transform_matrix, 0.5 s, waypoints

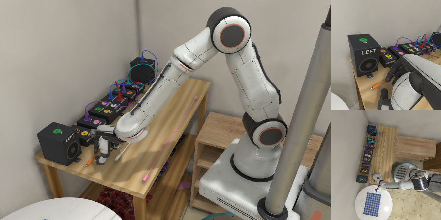R 582 300 873, 26 32 -91, 83 -56 4, 11, tips 24 43 155, 25 90 157, 9 62 106, -14 57 94, -31 55 84. Base. Camera -112 773 1620, 50 -67 -55, -80 -60 1
matrix: 0.495 0.828 0.265 0.582 0.763 -0.559 0.324 0.300 0.417 0.041 -0.908 0.873; gripper: 0.011; thumb: 0.024 0.043 0.155; index: 0.025 0.090 0.157; middle: 0.009 0.062 0.106; ring: -0.014 0.057 0.094; little: -0.031 0.055 0.084
base: 0.000 0.000 0.000

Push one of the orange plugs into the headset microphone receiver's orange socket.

matrix: 0.421 0.884 0.203 0.582 0.805 -0.467 0.365 0.299 0.418 0.010 -0.909 0.868; thumb: 0.024 0.044 0.155; index: 0.024 0.090 0.157; ring: -0.014 0.058 0.093; little: -0.030 0.055 0.084
